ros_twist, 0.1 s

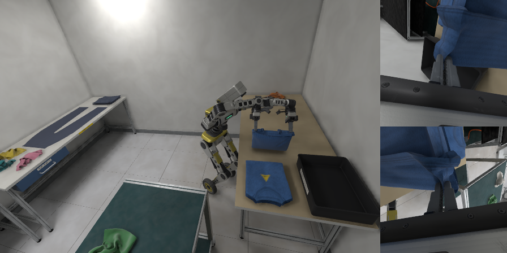R 447 -108 1125, 33 -50 -80, 45 -66 60, 5. L 642 19 1124, 41 -62 -67, -37 55 -74, 4. Base. Camera 1024 -1122 1913, -68 50 -54, 65 75 -13

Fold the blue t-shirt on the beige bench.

right_twist: {linear: {x: 0.003, y: -0.006, z: 0.108}, angular: {x: -0.24, y: -0.15, z: 0.00}}
right_gripper: {position: 0.000}
left_twist: {linear: {x: 0.006, y: -0.002, z: 0.113}, angular: {x: -0.27, y: -0.17, z: 0.00}}
left_gripper: {position: 0.000}
cmd_vel: {linear: {x: 0.000, y: 0.000}, angular: {z: 0.00}}
